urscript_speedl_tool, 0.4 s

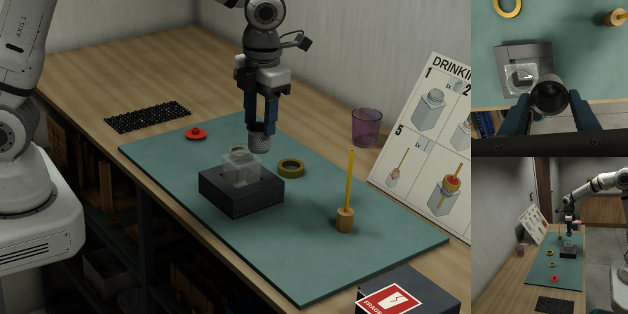R 57 652 1303, 0 100 -1, 58 0 -82, 49. Camera 853, 1 49 87, 100 -2 0

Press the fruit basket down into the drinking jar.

speedl(in_tool([-0.003, -0.110, 0.028, 0.00, 0.00, 0.00]), a=5)
rq_move(155)
